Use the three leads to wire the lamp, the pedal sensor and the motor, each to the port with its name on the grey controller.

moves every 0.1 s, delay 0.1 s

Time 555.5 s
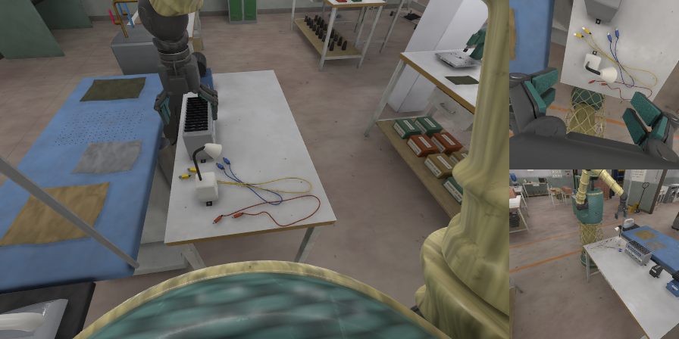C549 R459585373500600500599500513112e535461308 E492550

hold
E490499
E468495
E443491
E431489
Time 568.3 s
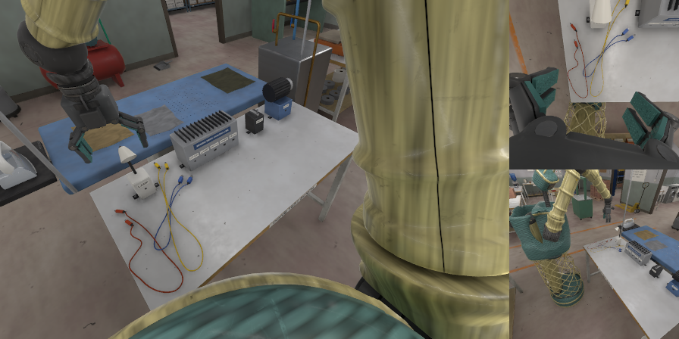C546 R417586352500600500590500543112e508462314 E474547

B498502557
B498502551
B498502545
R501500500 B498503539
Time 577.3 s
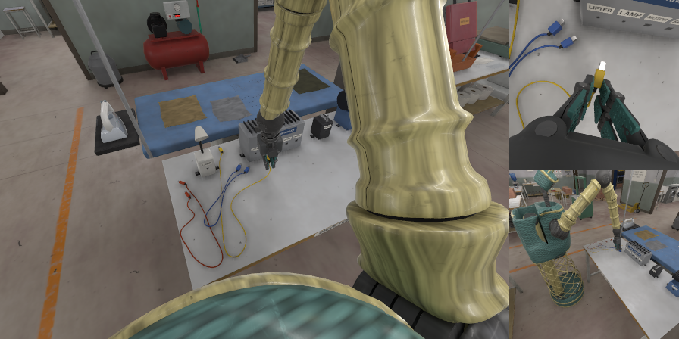C546 R519651405506598519597490521013e525483350 E474547

R548504524504497485500e462517504
R547505526504498484500e456523506
R546505526505498484500e451529506
R545504527505498484500e448535507
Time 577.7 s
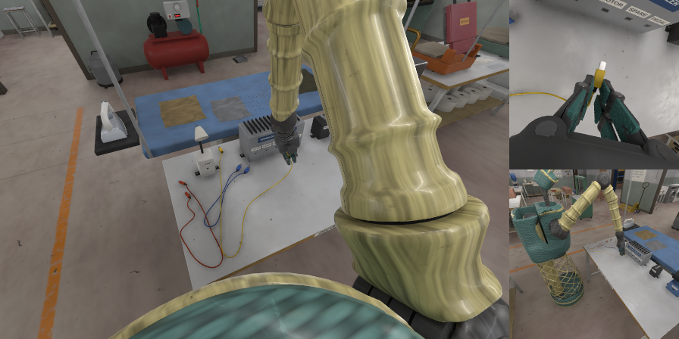C546 R540653414525594524592469524013e513489352 E474547

R546504527505498484500e447542508
R546505527505498484500
R546505526505498485500
R546505526506498485500
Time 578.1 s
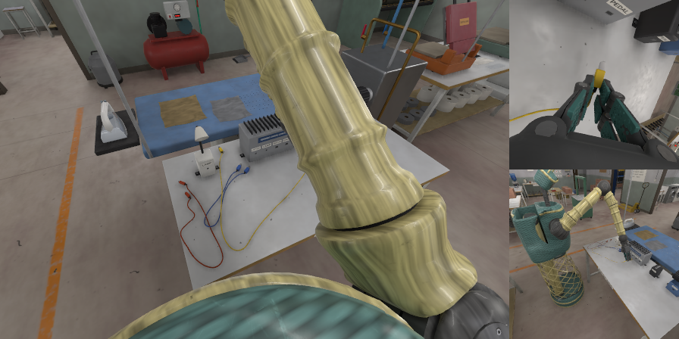C546 R561655425544584530582448525013e495505356 E474547

R545504526506498485500
R538503523505498486500
R530503519504498488500
R523503514504498491500
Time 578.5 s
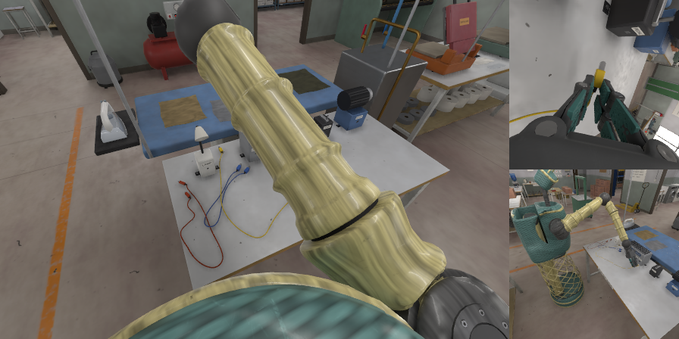C546 R580656435559572537569431523013e480530361 E474547

R516502511503499494500
R508501506
hold
hold
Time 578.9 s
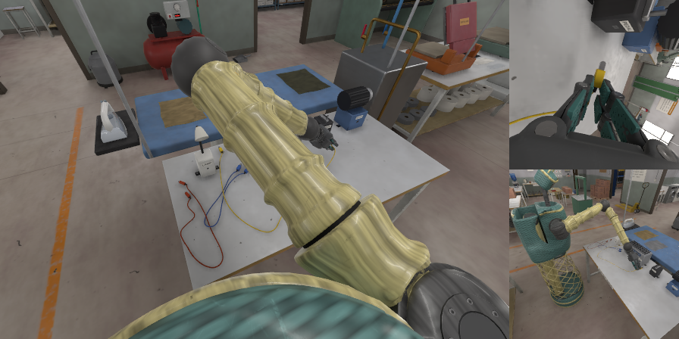C546 R588657440565565540562425521013e474544362 E474547

R499499500
R499499501500500499500
hold
R505501502501499498500
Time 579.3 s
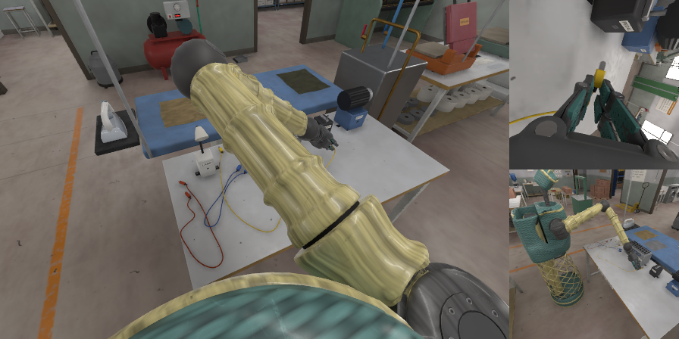C546 R588657440565564540562424521013e473545362 E474547

R515501507502499495500
R525503514503499492500
R534504520504498489500
R540504522505498487500
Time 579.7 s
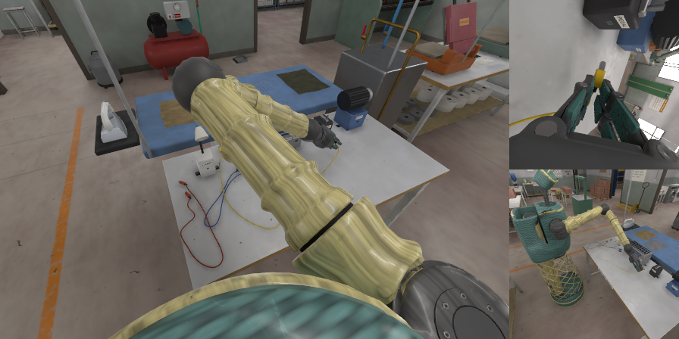C546 R594658444569559542556420520013e472556363 E474547

R541503523506497487500
R542503524506497486500
R543504524506497486500
R543504524506498486500
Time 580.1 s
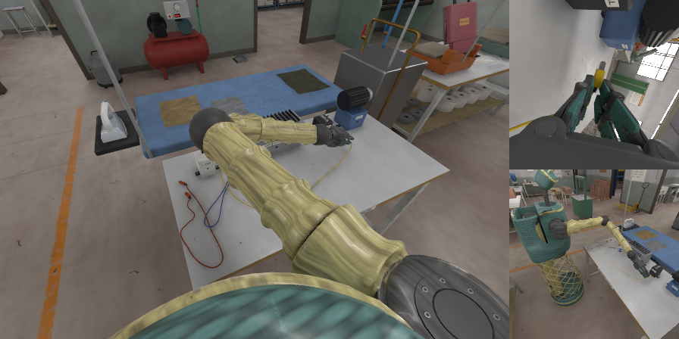C546 R612659454577542548540410516013e474588365 E474547

R543504524506498486500
R542504523507497486500
R543504523507497486500
R541504523506497486500
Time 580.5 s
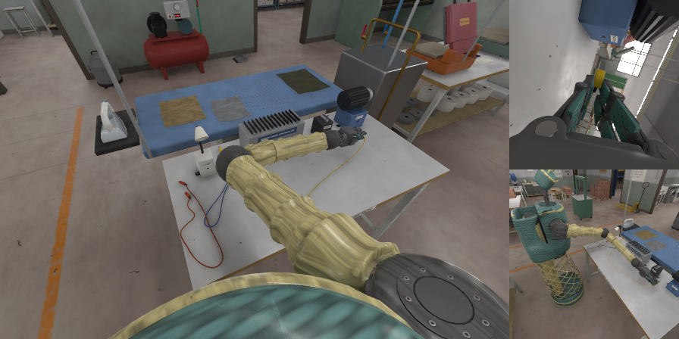C546 R631661464582522552521403509013e488620365 E474547

R540504523506497487500
R529506520505497490500
R512509517
R500508511501499498500e512503502
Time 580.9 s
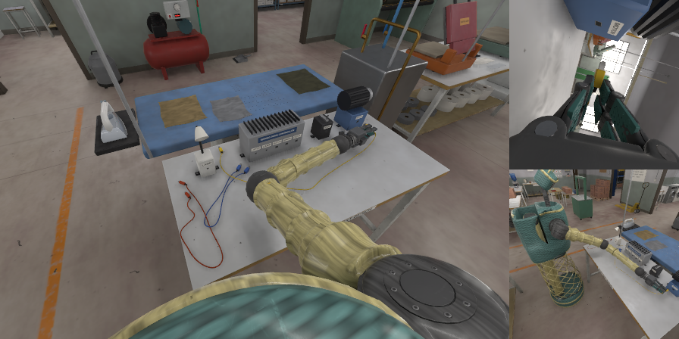C546 R647663474583503556503400501013e509642362 E474547

R498503504
hold
R500499500
hold
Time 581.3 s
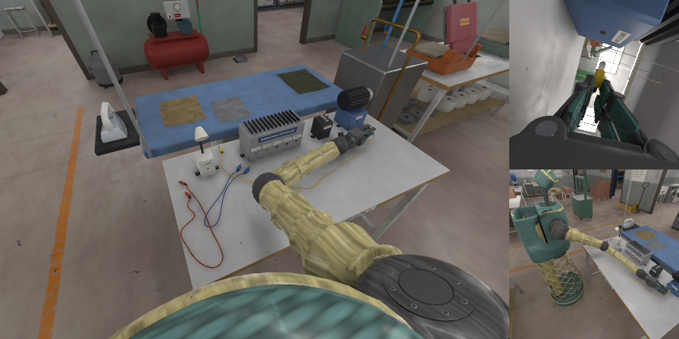C546 R647666477582501557501400501013e513643363 E474547

hold
hold
R499498499
hold
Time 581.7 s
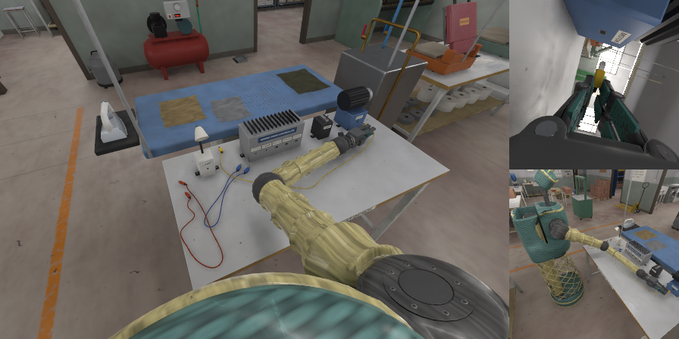C546 R647666477582501557501400501013e513643363 E474547

hold
hold
R496503508
R493506516
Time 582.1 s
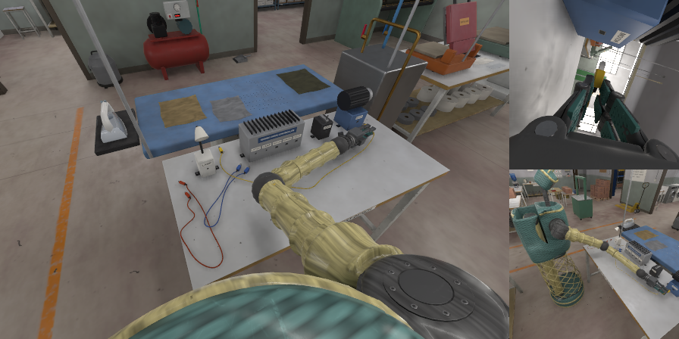C546 R647666478582501557501400501013e513643363 E474547

R493507519
R495506517
R497502512
R499501506
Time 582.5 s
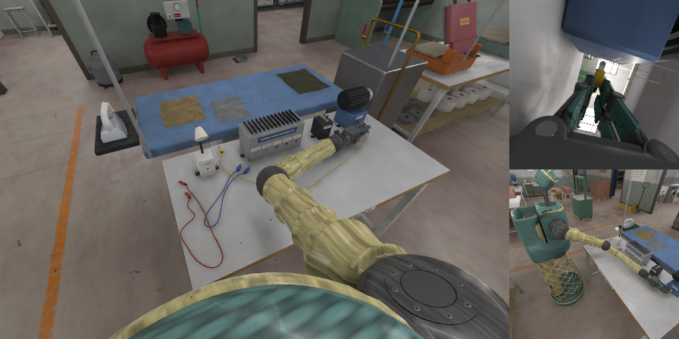C546 R644669485583501556501400500013e516639366 E474547

R500500504
R500500504
R501500504
R501500504
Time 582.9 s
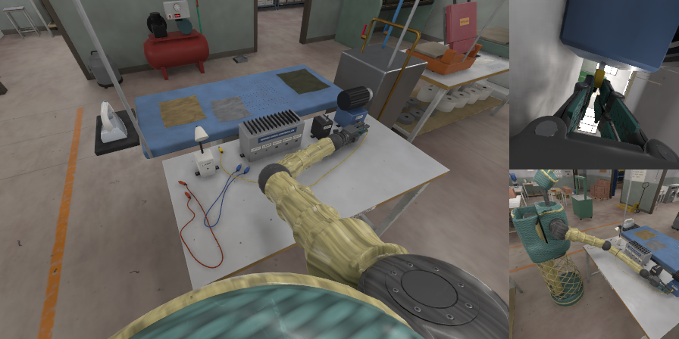C546 R644669488582501557501400500013e518638368 E474547

R500500505
R500500507
hold
hold
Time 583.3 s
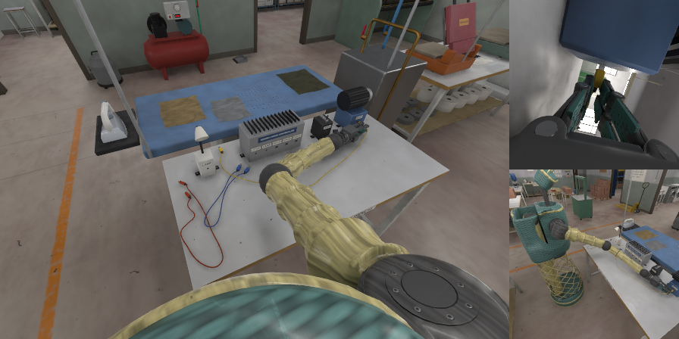C546 R644669489582501557501400500013e519637369 E474547

hold
R500500506
R498500509
R496500511
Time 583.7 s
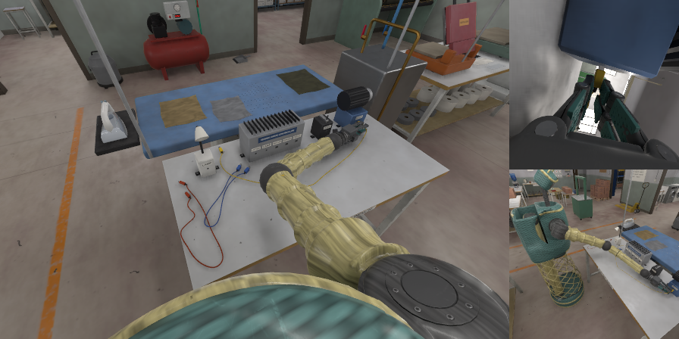C546 R644669490582501557501400500013e519637369 E474547

R496500512
R496500511
hold
hold
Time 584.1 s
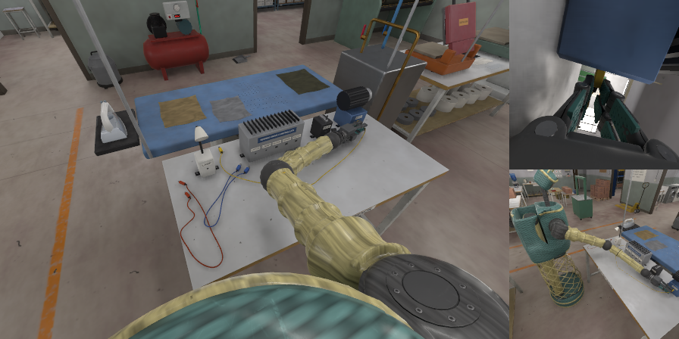C546 R643669491583501556501400500013e520635370 E474547

R498500506
R499500503
R500500501
R501500498
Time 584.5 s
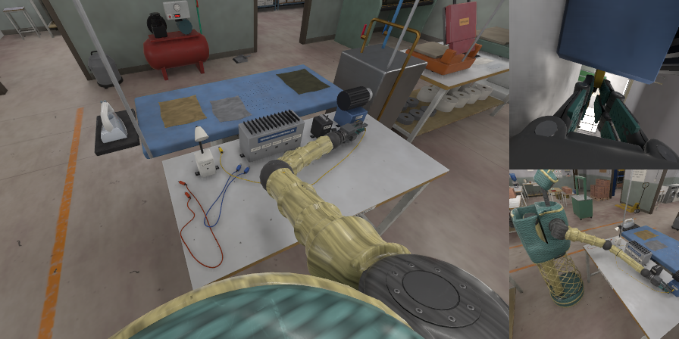C546 R643669490583501556501400500013e519635370 E474547

hold
hold
R499500500499500500517
hold
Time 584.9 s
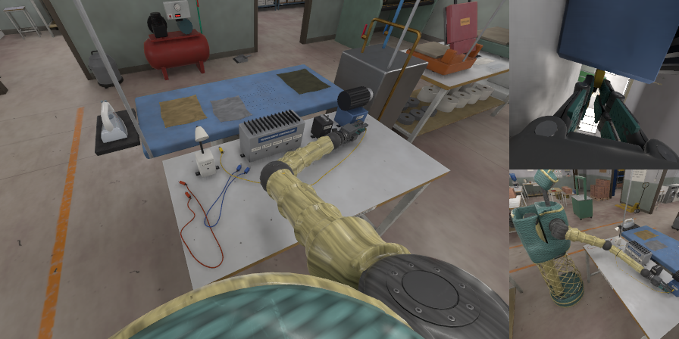C546 R643669490583501556501400500013e519636369 E474547

hold
R498499499
R492498494
R486498488
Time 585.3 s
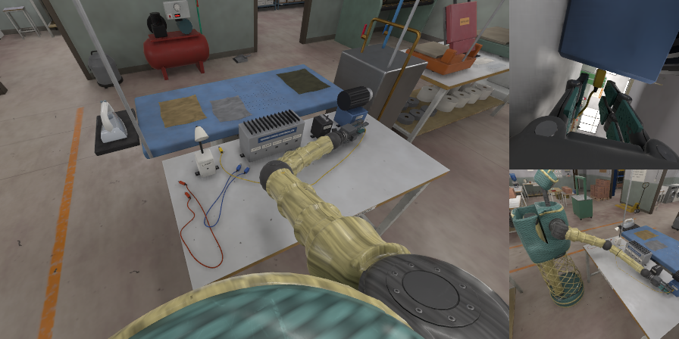C546 R643669490583502556501400501030e519635369 E474547

R486495483499500503500
R490490480497500507500
R497483478495500512500
R502480476493500516500
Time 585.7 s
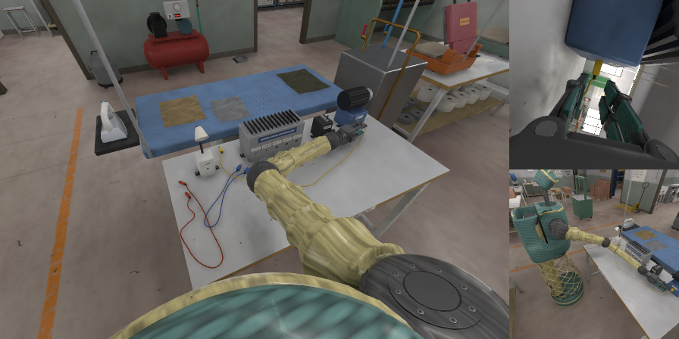C546 R638667482582510557509400505030e508634367 E474547

R503481480493500515500
R502486485494501512500
R502493492496501507500
hold
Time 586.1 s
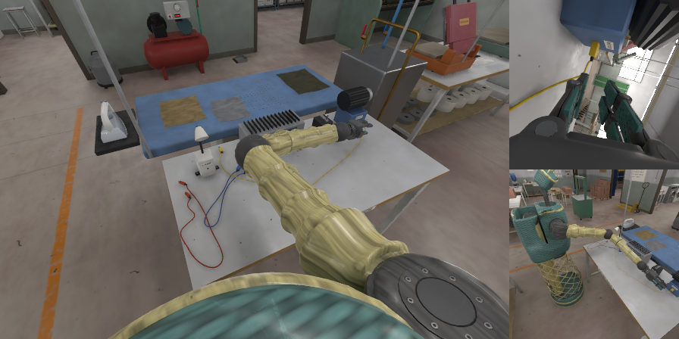C546 R639659475578530555528405513030e500612374 E474547

R501500499
hold
hold
hold
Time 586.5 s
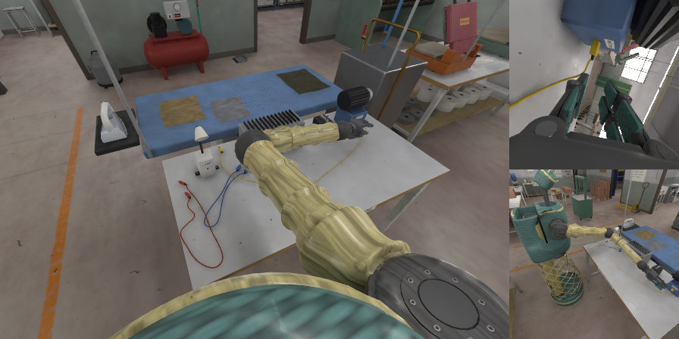C546 R639660474578531554529405514030e500608375 E474547

hold
R500499499
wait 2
R500499500
hold
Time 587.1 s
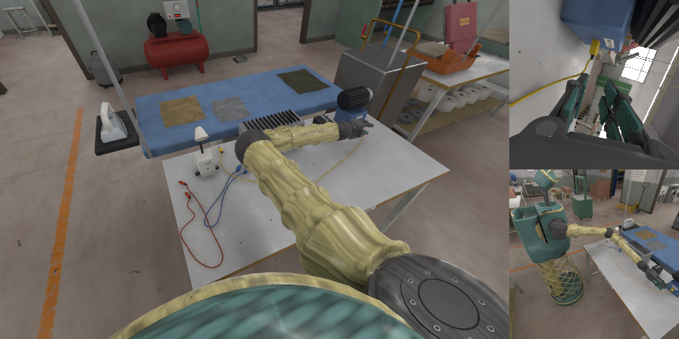C546 R639659474578531554529405514030e500608375 E474547

R495499497500501502540
R484499493499502505540
R473497489497504508540
R466497485496505509531
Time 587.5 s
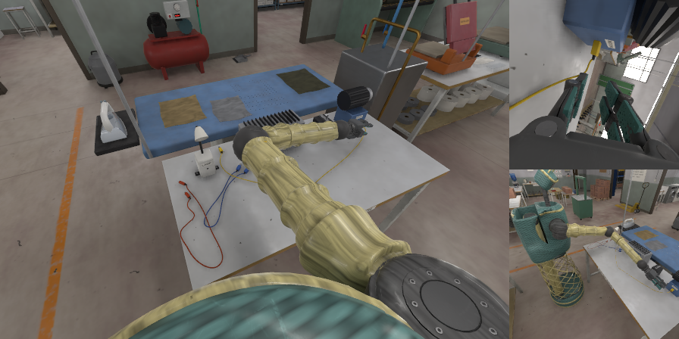C546 R636660473577534553532406514042e498602375 E474547

R461497485496506511500
R459498484495507512500
R458497483495507512500
R455497481495507513500
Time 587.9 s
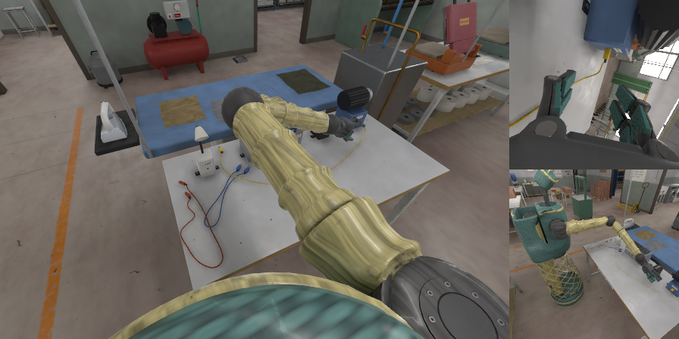C546 R621659466575548544547413515070e494572377 E474547

R452497480495508515500
R449497480496508515500
R449497480496508515500
R450498480496508515500
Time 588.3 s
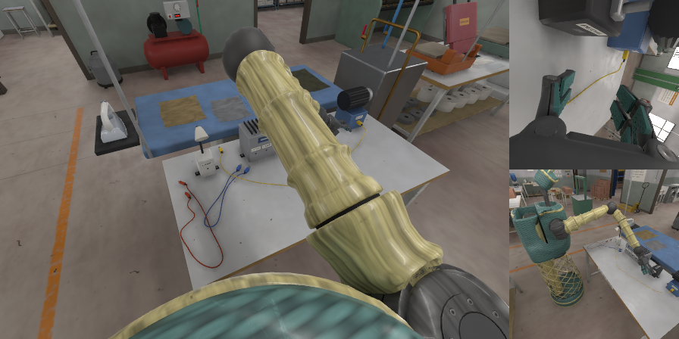C546 R601658458568565533565425514072e498540375 E474547

R450498481497508515500
R451500479498508514500
R450500480498508514500
R450500480498508514500
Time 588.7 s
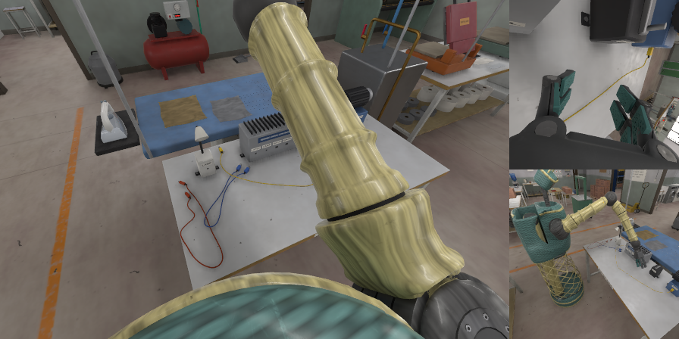C546 R579658449557579524580440508072e506519370 E474547

R451501480499508513500
R451502479499508512500
R450502480500508512500
R450503479500508512500
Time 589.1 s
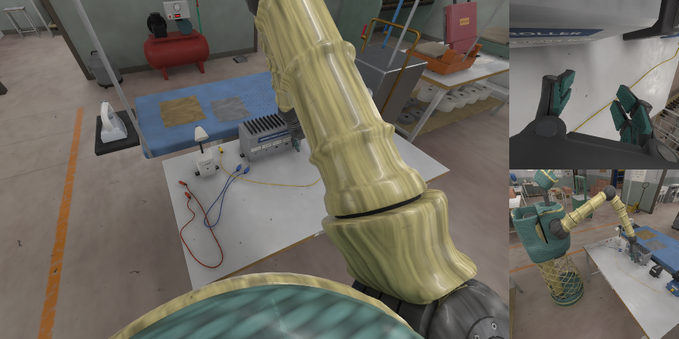C546 R558658441543588517590456498073e509509365 E474547

R451504479500508511500
R451505480500508510500
R450505481501508510500
R450506480501508510500
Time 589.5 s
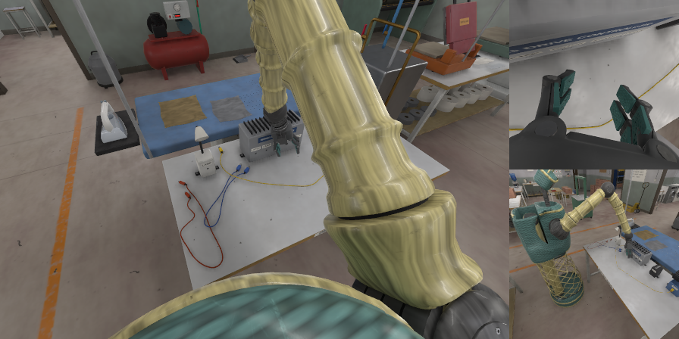C546 R536660432531594514595471487072e508503362 E474547

R451506479501507510500
R451505480502507509500e495495493
R451505480502508509500e493496493
R452506480502508509500e490497493
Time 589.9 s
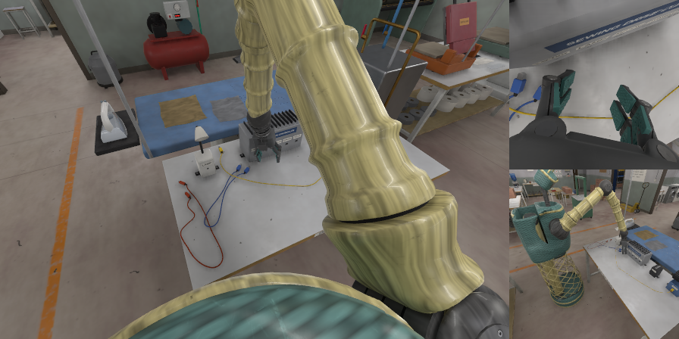C546 R515662424519597514596484476072e504500358 E474547

R454506481502507509500e488498493
R461505484502506508500e489499494
R471503488502505506500e492500496
R483502493
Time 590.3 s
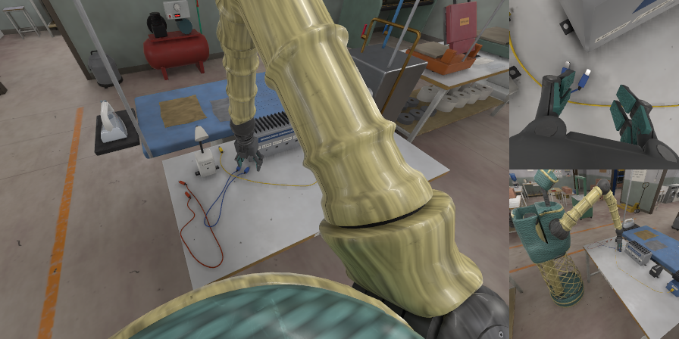C546 R495664416509598516594497465072e498500354 E474547

R493501497500501502500
hold
hold
hold
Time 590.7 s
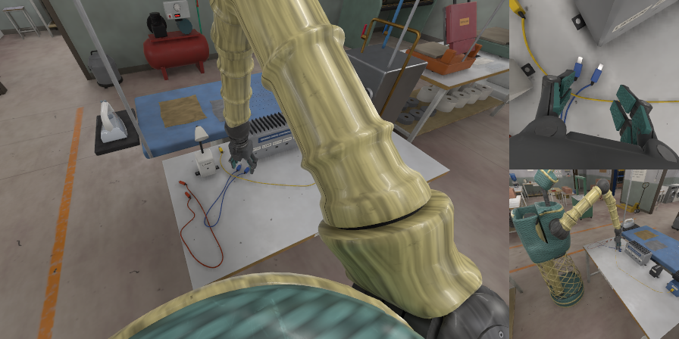C546 R491665414506598516593501463072e497500354 E474547

hold
R500500500
hold
hold
